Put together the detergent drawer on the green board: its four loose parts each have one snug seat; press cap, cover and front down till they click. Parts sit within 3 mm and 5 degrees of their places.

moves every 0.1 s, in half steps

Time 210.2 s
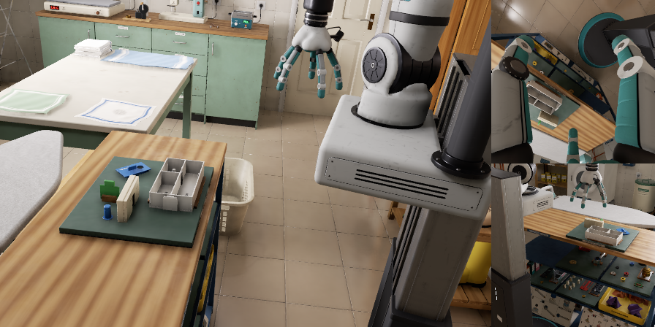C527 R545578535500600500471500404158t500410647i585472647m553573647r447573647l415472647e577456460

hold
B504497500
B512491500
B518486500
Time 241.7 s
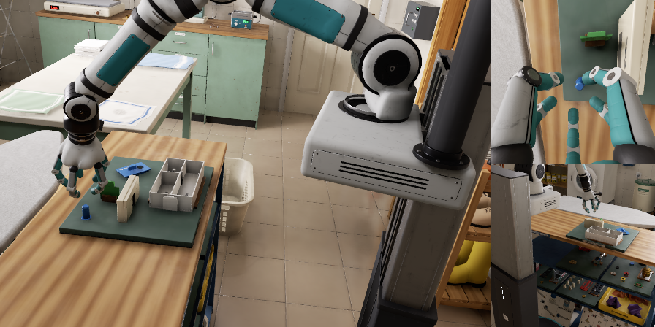C527 R408643488488597522549525416054t500465647i533489647m521529646r480529647l467489647e490512470

R503494501467500481500
R502494499469500482500
R502494499474500485500
R503496501483500493500
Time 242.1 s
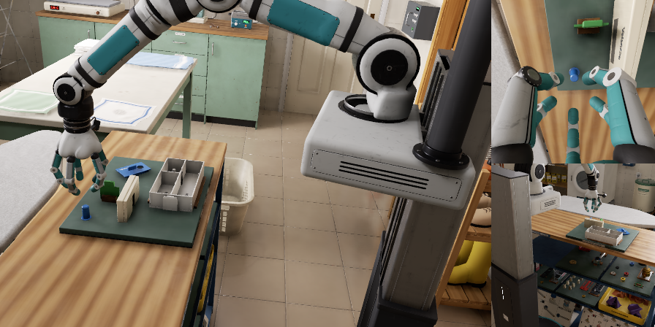C527 R408643487500600501550501414054t500465647i533489647m521529646r480529647l467489647e489517476

hold
hold
R504498501
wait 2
Rt500497501i504499501m502502502r498502501l496499501
Rt500484505i518494504m509512505r491512504l482494504
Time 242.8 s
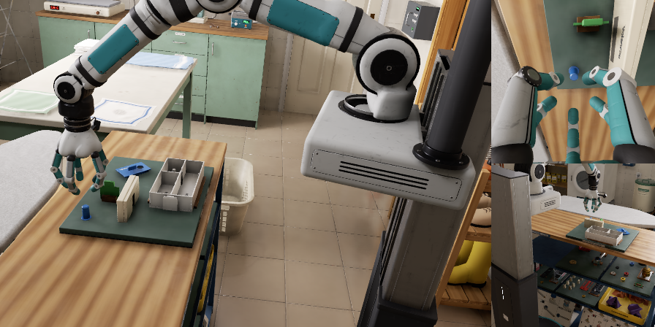C527 R408642487500600500550500414055t500465647i534489647m521529647r479529647l467489647e489517477

Rt500467505i545485502m520528505r479528504l455485502
Rt500457501i563480490m527537500r473537500l436479490
Rt500462496i557482484m524533496r475534496l443482484
Rt500475495
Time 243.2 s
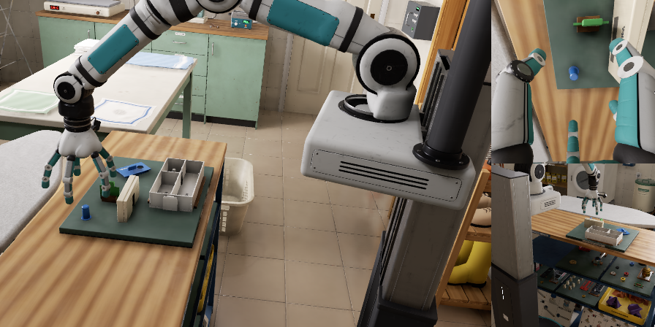C527 R408642487500600500550500414140t500422650i591470644m546563650r454563650l409470644e489517477

Rt500488496i517494489m507510496
Ri510497492l489496491
Ri507497493
Ri505498495
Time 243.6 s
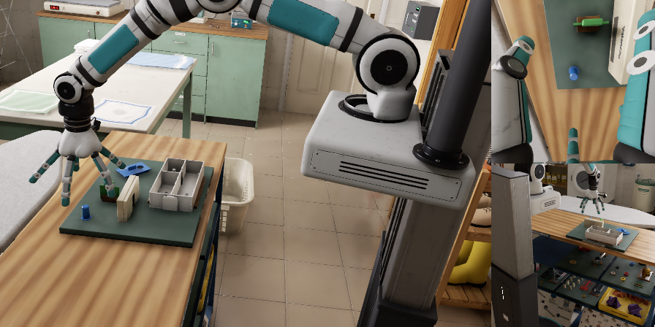C527 R408642487500600500550500414158t500411647i611464631m553573647r447573647l390464631e489517477

Rt500508500m498497500r502497500
R503498501500502500500t500512500m496494500r504494500l499500499
R503498501500508500500t500512500m494492500r506492500
R503500501500512500500t500509500m494491500r506492500
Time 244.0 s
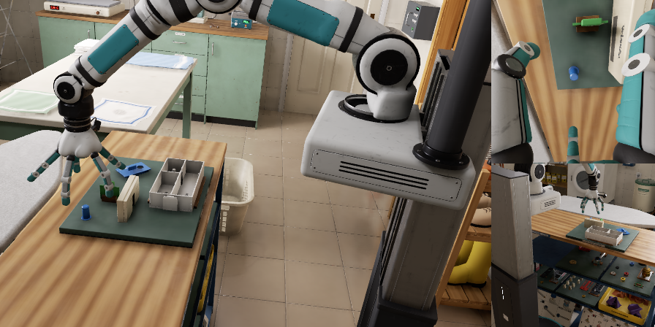C527 R408643487500600500548500412147t500421647i609464633m549567647r451567647l388463629e489518477

R504500501500516500500t500506500m494491500r506492499
R504498501500520500500t500505500m494491500r506492499
R503498501500524500500t500504500m493491500r506492500
R503500501500528500500t500505500m493491500r506492500
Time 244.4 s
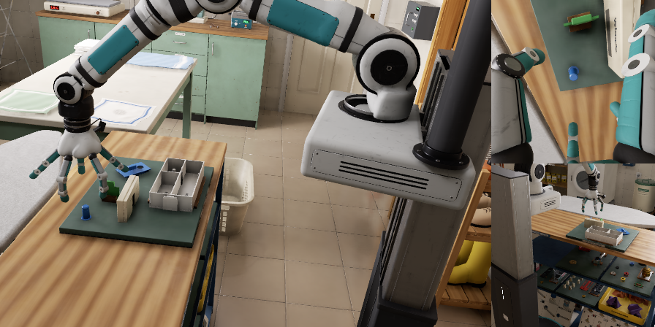C527 R408643487500600500534500406125t500428647i608464633m541556647r458557646l387463629e489518477

R503502501500530500500t500506500m493491500r507491500
R503502501500532500500t500507500m493491500r507491500
R503502501500534500500t500508500m493490500r507491500
R503502501500536500500t500508500m493490500r507491500
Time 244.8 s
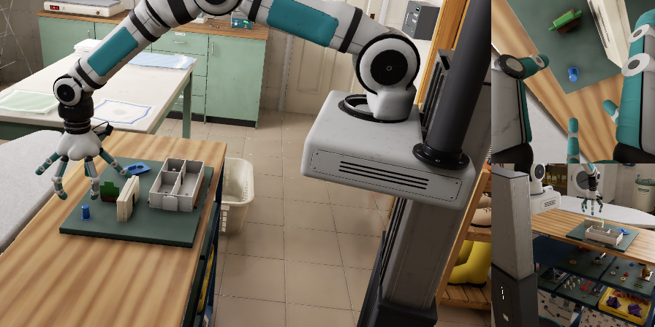C527 R408644487500600500510500400103t500436647i608464633m533546647r466547647l387463629e488519477

R503502501500538500500t500508500m493490500r507490500
R503502501500538500500t500508500m493490500r507490500
R503504503501536502500t500508500m493490500r507490500
R505504503501536502500t500509500m493490500r507490500
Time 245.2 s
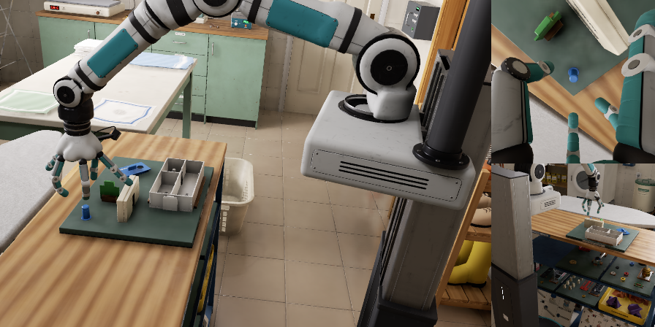C527 R408645487500600500481500402078t500446647i608464633m525535647r474536647l387463629e488519477

R504504501500536500500t500510500m493490500r507490500
R503506501498536501500t500511500m493490500r507490500
R503508501498534501500t500512500m493490500r507490500
R503506501500530500500t500512500m493490500r507490500
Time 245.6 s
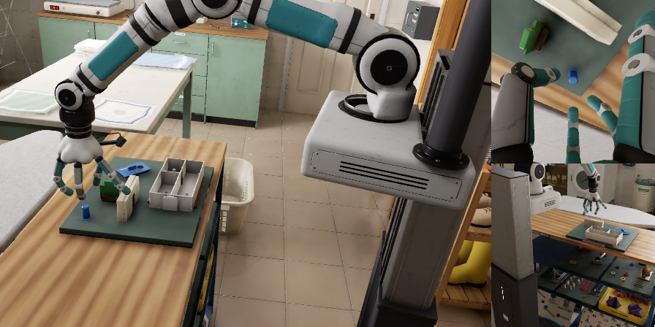C527 R408647487500600500454500411051t500459647i608464633m517523647r482525647l387463629e488520477

R503506501500528500500t500511500m496495500r503495500
R503508501500526500500t500511500m497496500r503495500
R503508501500522500500t500511500r503496500
R504508501500518500500t500507499m499498499r501499499
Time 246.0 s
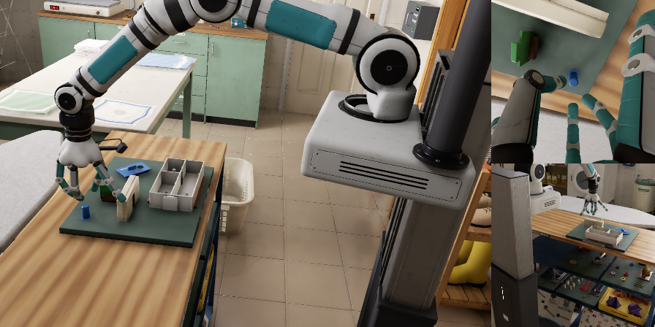C527 R408649487500600500438500422032t500473647i608464633m513517647r486518647l387463629e487522477

R504510501500512500500t500509495i503499497m494492495r507491495l502501502
R503512501500508500500t500501500i504499496m499500500r501499500l500500499
R503508501t500502501m500501500r500501500l500500499
Rt500510496i503499498m495493496r504494496l502501502
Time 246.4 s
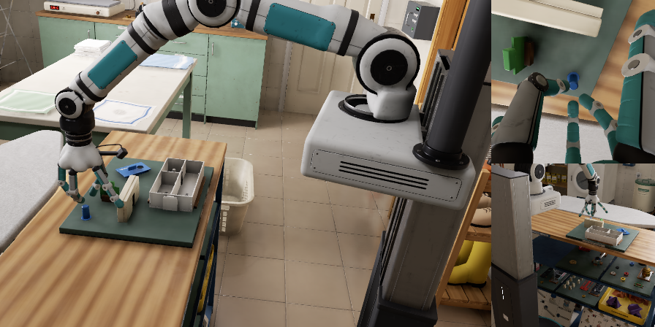C527 R408652487501600500432500426023t500478646i608465633m510515646r489515646l388464630e487524477

Rt500524485i500501500m488482487r513483487l503501503
Rt500499501i504499496m502502501r499502501l499500500
Rt500491506r495507505
R503508501
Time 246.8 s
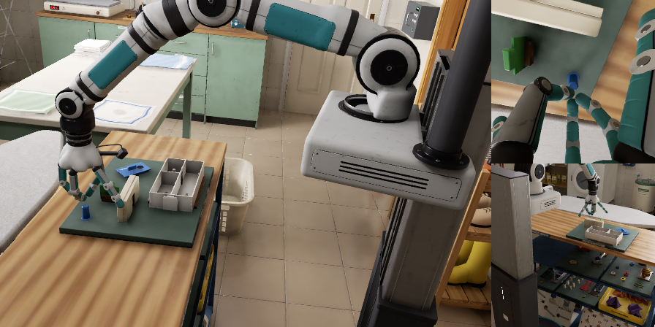C527 R408652487500600500432500426013t500485644i611464631m509511644r491512644l388464630e487524477

R503524501
R503534501t500502501m499499501r501499501
R503532501t500506500m498497500r503496500
R503522501m497497500
